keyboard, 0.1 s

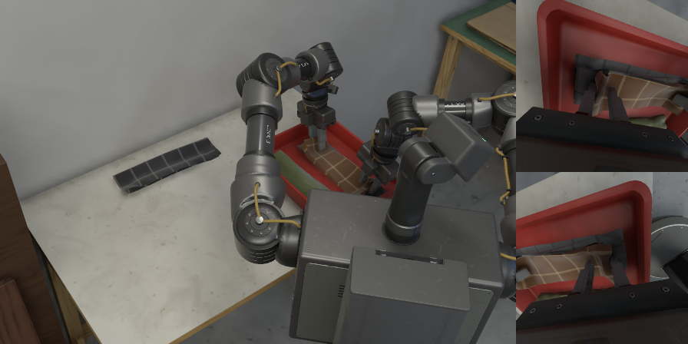R 332 1175 1195, -12 98 16, 59 20 -78, 30. L 209 1175 1355, 13 98 -17, 59 -22 -78, 23. Base. Camera 1212, 2 69 72, 100 -3 0

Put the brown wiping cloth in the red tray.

R> d2 s2 k1 l1 z14 L> a2 w2 i1 j1 z17
